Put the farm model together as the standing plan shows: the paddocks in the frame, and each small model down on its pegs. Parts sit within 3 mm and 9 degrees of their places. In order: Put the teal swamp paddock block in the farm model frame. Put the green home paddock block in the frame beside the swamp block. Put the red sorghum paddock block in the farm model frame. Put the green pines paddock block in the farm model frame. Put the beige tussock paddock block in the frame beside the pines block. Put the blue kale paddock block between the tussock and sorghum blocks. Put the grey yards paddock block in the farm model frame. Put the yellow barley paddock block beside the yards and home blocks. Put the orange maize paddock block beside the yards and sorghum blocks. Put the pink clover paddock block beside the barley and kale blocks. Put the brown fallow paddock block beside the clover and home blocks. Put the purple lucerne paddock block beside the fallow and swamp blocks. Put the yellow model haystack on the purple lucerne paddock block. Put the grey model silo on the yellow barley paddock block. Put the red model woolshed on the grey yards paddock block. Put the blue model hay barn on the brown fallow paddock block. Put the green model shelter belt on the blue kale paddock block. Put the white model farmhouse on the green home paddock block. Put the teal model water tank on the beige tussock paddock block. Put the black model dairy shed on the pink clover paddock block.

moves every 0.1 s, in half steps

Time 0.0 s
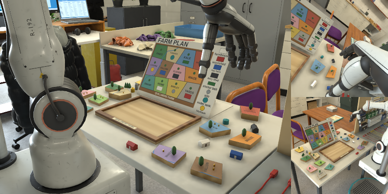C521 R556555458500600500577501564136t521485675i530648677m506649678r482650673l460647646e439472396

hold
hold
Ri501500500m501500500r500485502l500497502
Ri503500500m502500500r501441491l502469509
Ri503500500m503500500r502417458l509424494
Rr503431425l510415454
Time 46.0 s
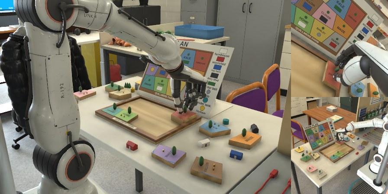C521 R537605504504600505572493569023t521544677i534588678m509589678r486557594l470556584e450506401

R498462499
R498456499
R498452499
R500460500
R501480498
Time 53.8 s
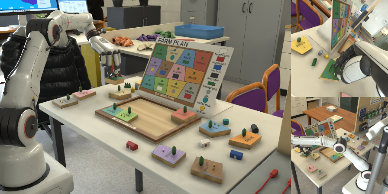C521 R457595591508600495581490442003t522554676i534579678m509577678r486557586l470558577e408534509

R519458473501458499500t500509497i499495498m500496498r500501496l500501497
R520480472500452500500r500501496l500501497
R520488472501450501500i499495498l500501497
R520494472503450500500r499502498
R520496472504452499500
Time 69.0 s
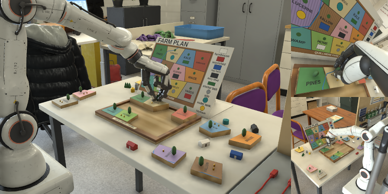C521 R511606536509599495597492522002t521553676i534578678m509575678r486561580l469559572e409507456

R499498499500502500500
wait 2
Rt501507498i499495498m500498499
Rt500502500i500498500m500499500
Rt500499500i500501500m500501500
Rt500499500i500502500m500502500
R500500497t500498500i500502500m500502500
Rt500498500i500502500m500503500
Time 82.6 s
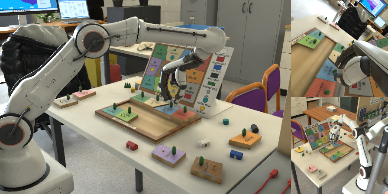C521 R525601518492600502432493573022t521545676i533588678m509588678r486557594l469556584e459533464

R457456511500504500500l501499501
R430466520500506500500
R411482526501508499500
R401496527501508499500
R398498527501508501500
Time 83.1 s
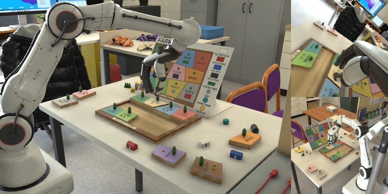C521 R504596525493600503436493577022t521545676i533588678m509588678r486557594l470555584e442519462

R398496527501510501500
R399496526503510500500
R398498527503508500500
R398498527503508500500
R398498527503510500500
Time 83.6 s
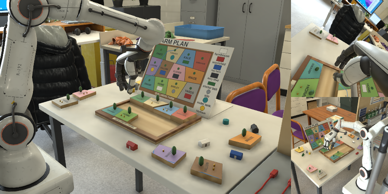C521 R476596533494600504443493582022t521545676i533588678m509588678r486557594l470555584e419509456

R398496527503510500500
R398496527501508501500
R401498527501508501500
R401498527503508500500
R398498527503508500500
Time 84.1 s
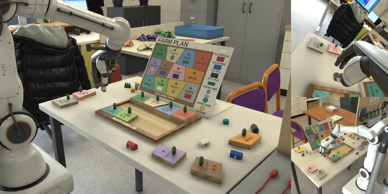C521 R448595541496600505451494587022t521545676i533588678m509588678r486557594l470555584e400506446

R399498526504508501500
R401498527504508501500
R401496527503508500500
R399496529503510500500
R405502526504508501500
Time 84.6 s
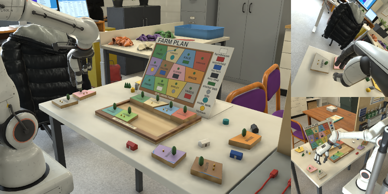C521 R421596549497600506458494591022t521545676i533588678m509588678r486557594l470555584e390507432

R418512522504506501500
R440520516504506501500
R469526508
R489522503
hold
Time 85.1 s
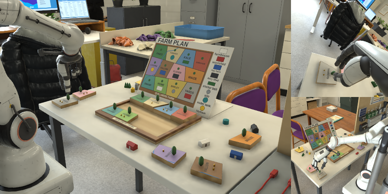C521 R410601552497600507461492592022t521545676i533588678m509588678r486557594l470555584e391508428

hold
hold
R501500499500500500500
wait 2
R500498500
R500502500
R503520500
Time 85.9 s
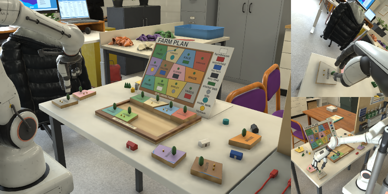C521 R410601552497600507461492592022t521545676i533588678m509588678r486557594l470555584e391508428

R503540500
R503544500
R503536500
R501520499
hold
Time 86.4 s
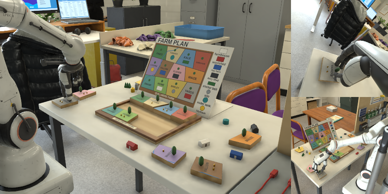C521 R410611552497600507461492592022t521545676i533588678m509588678r486557594l470555584e393507432

hold
hold
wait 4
Rt500505500i500495500m500495500
hold
Ri500494500m500495500
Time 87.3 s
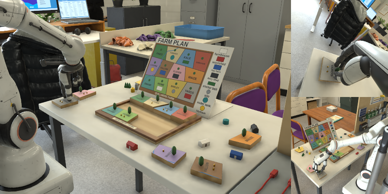C521 R410611552497600507461492592014t521549676i533584678m509584678r486557594l470555584e393507432

Rt500504500i500494500m500495500
Rt500504500i500494500m500495500
Rt500504500i500494500m500495500
Rt500499500i500499499m500495500
Rm500495500
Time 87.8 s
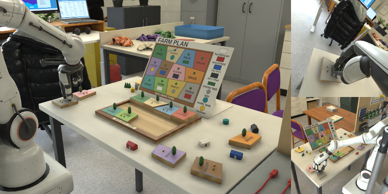C521 R410611552497600507461492592006t521550677i534579678m509577678r486557594l470555584e393507432

Rt501504499i500496499m500500499r500500499
Rt501510498i499494499m500500499r500501497l500501498
Rr500500496l501501496
Rm500498499r500500496
R501486499r500500496l501501496
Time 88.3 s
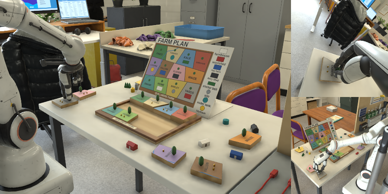C521 R410611552497600507461492592003t521553677i534578679m509577678r486557590l470556581e393507432

R501462499r500500496l501501497
R509436494i499494498m499497499r500501496l501501497
R521418485t501508497r500501496l500501497
R543430469t501509497i499493498r500501496l500501497
R567460454t502510497i498493498r500501496l500501497
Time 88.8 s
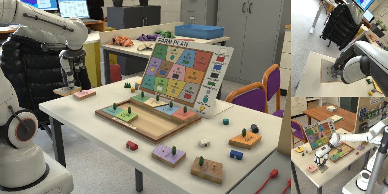C521 R417594547497600508461491592002t520553676i535577679m508576677r486558584l470558575e388508426

R583486444499498501500m500497498r500501496l500501497
R587496440
R588500439r499502498
R590502440
R588502442496498499500
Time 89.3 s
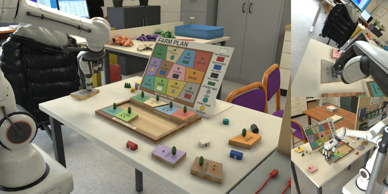C521 R441593531496599509460490591002t520554676i534577679m508576677r486560580l469559573e384508432

R587502440
R587500440
R588502439
R588502439
R587502440496498499500
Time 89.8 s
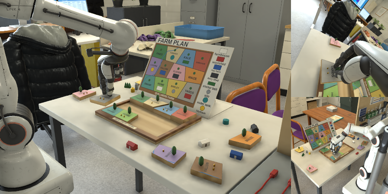C521 R462593517496599509460490591002t520554676i534577679m508576677r485560580l469559573e391506441

R587502440
R588502439
R587500440
R587500440t503509497i498492497m500498499r500501499
R587502440
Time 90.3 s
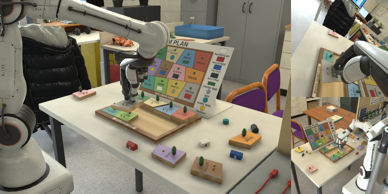C521 R488593499496600509459491591002t520554676i534577679m508576677r486560580l469559573e408507446

R587502437497498500500
R587502437
R587504440
R574518447
R557540458
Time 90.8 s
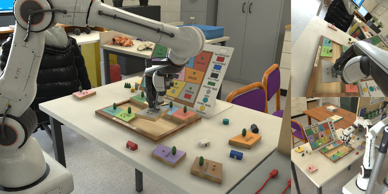C521 R510596484495600508459490591002t520553676i534577679m509576677r486561580l469559573e429511446

R536550473
R514544489497498497500
R503528497
R499510501
hold
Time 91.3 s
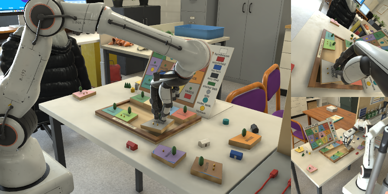C521 R513604481496600507458492590002t520553676i534577679m509576677r486561580l469559573e435514445

hold
hold
hold
Rt504510498i498492497m500499500
R497498500
hold
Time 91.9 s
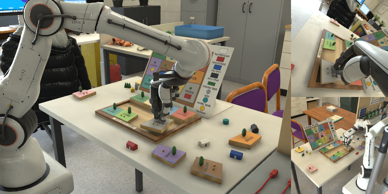C521 R513604481496600507458492590002t521554677i535577679m509577677r486561580l469559573e435514445

hold
hold
R499500499500508503500
R499500499497514506500
R499500499497514506500
R499500499497514506500
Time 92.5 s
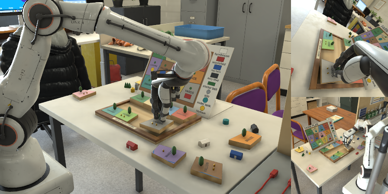C521 R513604481493600506465492593002t521554677i535577679m509577677r486561580l469559573e434514445

R499500499497516506500
R499500499497514503500
R499502499499508501500
R499506499
R499508499
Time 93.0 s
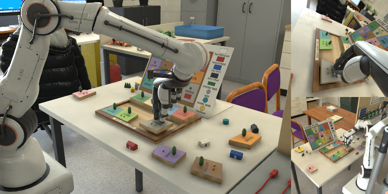C521 R513606481490599505475493596002t521554677i535577679m509577677r486561580l469559573e434513445

R499508499
R499508499
R499508496
R499508496
R499508496
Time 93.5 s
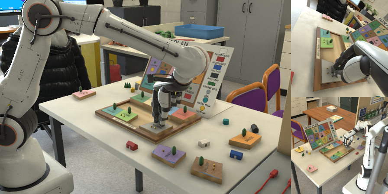C521 R513608480490599505475493596002t521554677i535577679m509577677r486561580l469559573e434514445

hold
R499502499
hold
Rt505509497i497491497
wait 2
Rt502505499i499495499m500499500
Rt499500500i501500500m500500501
Rt499499500i500501500m500501500
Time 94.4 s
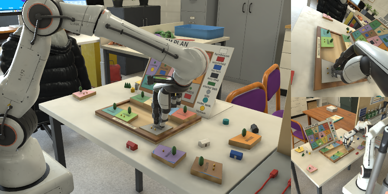C521 R513609480490599505475493596003t521553677i535578679m509577678r486561580l469559573e435514445

Rt499499500i500502500m500502500
Rt500498500i499502500m500503500
Rt500497500i500503499m500504500
Rt500492500i500510499m500510500r500500504l501498503
Ri500511499r500498505l501496505
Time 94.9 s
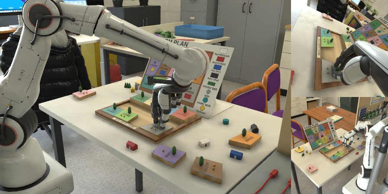C521 R513609480490599505475493596017t521547677i534586678m509585678r486560582l469558574e435514445

Rt500494500i499507500r500497510l501497508
Ri499501500l500500505
Rt501498500r500500505l500500503
R499496499t501498500r500500503l500500502
R499490499r500500503l501500502
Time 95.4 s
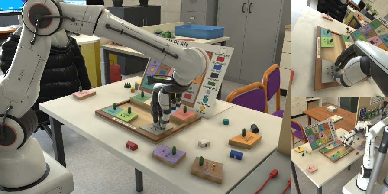C521 R513609480490599505475493596025t522543677i533589678m509589678r486558591l469556582e435514445

R499482501t500501500l501500503
R499472501r500500502
R497464500
R491458514500504500500
R481456541501508499500
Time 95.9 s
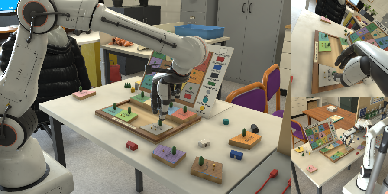C521 R512600482491599505477493597024t522544677i533589678m509589678r486558594l470556584e431512445

R470462569500514497500
R461480586501518496500
R458492594503520494500
R457498599503520494500
R455498600501520493500
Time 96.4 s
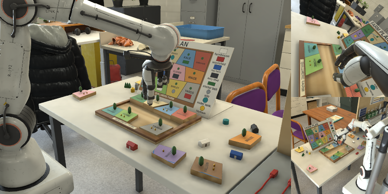C521 R502596507495600506493494600023t522544676i533589678m509589678r486558594l470556584e416508448

R455498600501520493500
R457498599504520493500
R457498599504522493500
R457498599504522493500
R457498599503520492500
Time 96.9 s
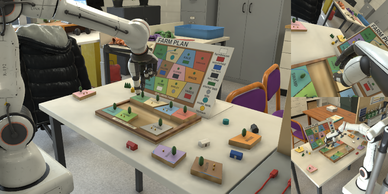C521 R490596535502600506513494599023t522544676i533589678m509589678r486558594l470556584e404506448

R457500599503520492500
R457498599504520493500
R458500597503520494500
R461500594501518493500
R459500596501518493500
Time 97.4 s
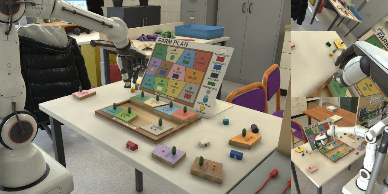C521 R480597561508600504531494595023t522544676i533589678m509589678r486558594l470556584e403506450

R461498592501518493500
R462498590503518494500
R471496596503518494500
R483498603500518494500
R507500605500518494500
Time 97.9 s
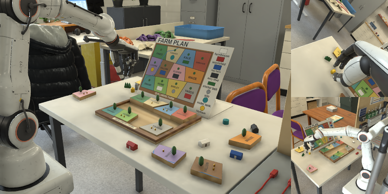C521 R473596588513599500547493588023t522544676i533589678m509589678r486558594l470556584e408509463

R530500599500516494500
R551500590500512494500
R567500583501510496500
R576500577501510496500
R577502573501508496500
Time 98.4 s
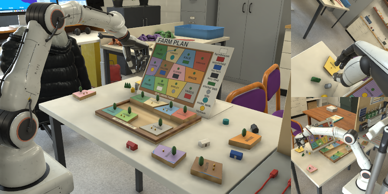C521 R489596612515599497557494582023t522544676i533589678m509589678r486558594l470556584e419520488

R570510566501508496500
R560516553503506494500
R539522532503504494500
R521524513
R508514503
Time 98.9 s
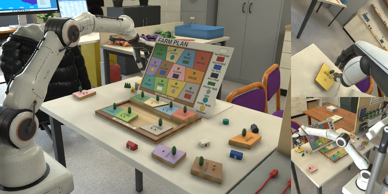C521 R499601622517598496560493580023t522544676i533589678m509589678r486558594l470556584e427533502

hold
hold
hold
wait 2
R501498496
hold
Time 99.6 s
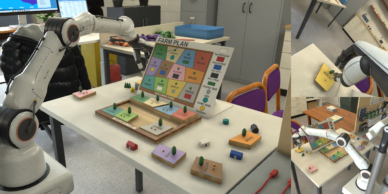C521 R500602622518598497560491580023t522544676i533589678m509589678r486558594l470556584e427533501

hold
R500500497
R500518497
R500538497
R500542500
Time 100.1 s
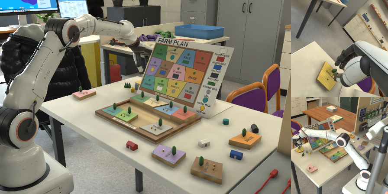C521 R500608622518598497560492580023t522544676i533589678m509589678r486558594l470556584e427534502

R499532499
R500516497
hold
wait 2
Rt500504500i500495500m500495500
hold
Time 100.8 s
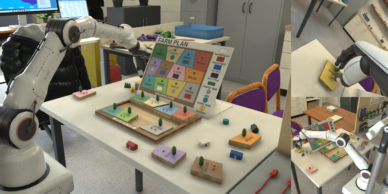C521 R500611622518598497560491580022t522545677i533588678m509588678r486558594l470556584e427534502

Rt500504500i500495500m500495500
Rt500504500i500495500m500495500
Rt499504500i500495500m500495500
Rt499504500i500494500m500495500
Rt500504500i500494500m500495500
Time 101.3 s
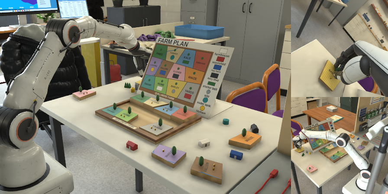C521 R500611622518598497560491580007t521551677i534580679m508579678r486558594l470556584e427534502

Rt500499500i500499500m500495500
Rt500502499i500498499m500499499
Rt501507498i499496498m500499498r500500498l500500498
Rt501509497r500500496l501500496
Rt501508498m500498499r500500496
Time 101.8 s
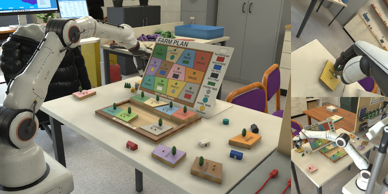C521 R500611622518598497560491580004t521552676i534578678m509577677r486558592l470556582e427534502

R500484497r500500496l501501496
R499458496r500500496l501501496
R489432489i499495498r500500496
R473414473r500501496l500501497
R455424454r500501496l500501497
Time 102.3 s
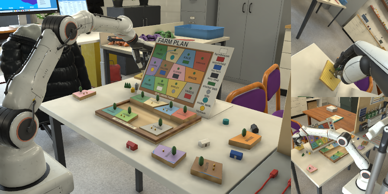C521 R497599620518598497560491580003t521553676i534577678m509577677r486558586l470557577e425529498

R441450437
R429476427t501508498m500497499r499501496l500501497
R426490424t501509497
R429498419m500496498r499502498l500501498
R436500412i498495498r500502499
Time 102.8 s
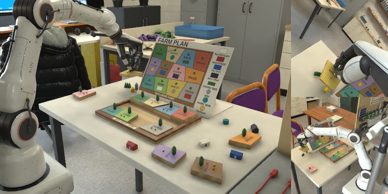C521 R479592601519598499559490580003t521553676i534578678m509577678r486559581l469559573e412514478

R451500405r500502499
R473500398
R495500395496498504500
R515500393
R527500393
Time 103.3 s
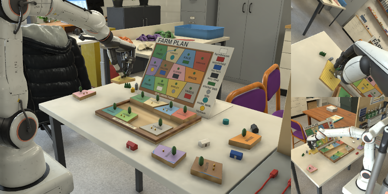C521 R474592574518598498558490581003t521553676i534578678m509576677r486561580l469559572e403507454

R531498394
R534498394497498500500
R535500396
R534500397
R535500396
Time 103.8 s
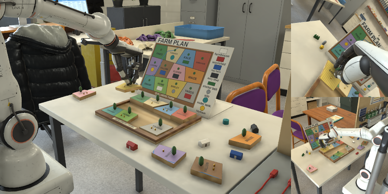C521 R482592549518598498557491581003t521553676i534578678m509576677r486561580l469559572e393506438

R534498397
R535500399
R535500396497498500500
R535500396
R535502396
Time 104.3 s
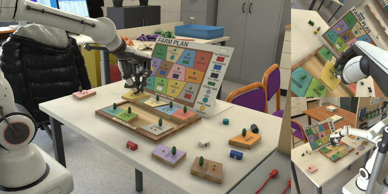C521 R492592518518598499556491582003t521553676i534578678m509576677r486561580l469559572e381508433

R535508399
R531522408
R525540425496500501500
R517548452
R510544476497500500500
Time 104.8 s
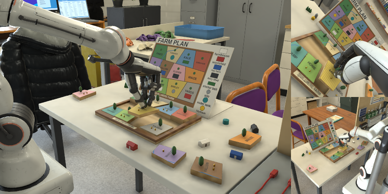C521 R499599497517598498556492582003t521553676i534578678m509576677r486561580l469559572e378508438

R503528492
R499512499t501508498i499495499m500498499
R500502500t501507499
Rt501506499i499496499m500499500
hold
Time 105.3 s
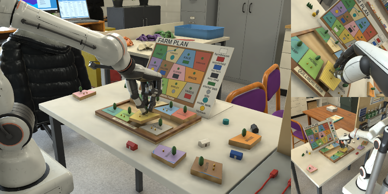C521 R499603496518598497556492582003t521553677i534578678m509577677r486561580l469559572e379508439

Rl500500501
hold
R499500501
hold
R500500500
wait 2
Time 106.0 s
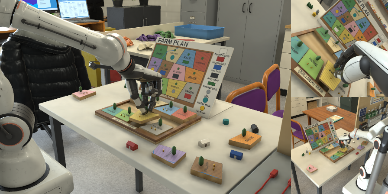C521 R499603496518598497556492582003t521553677i534578678m509577678r486561580l469559573e380508439

R500500500500500506500
R501500501501502510500
R504500501500502511500
R503502500500502511500
R501504499
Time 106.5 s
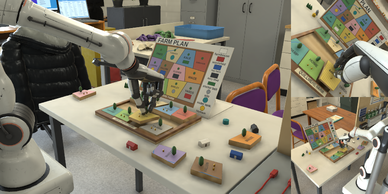C521 R499604496510600497558497582003t521553677i534578678m509577678r486561580l469559573e384507440

R500506500
R499510499
R499512499
R497512497
R496514499
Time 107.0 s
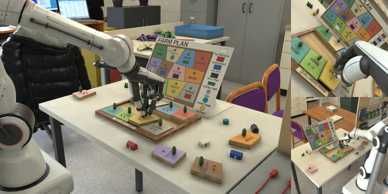C521 R499606496509600497558497582003t521553677i534578678m509577678r486561580l469559573e385507441

R497512497
R497510497
R497506497
hold
R500500500
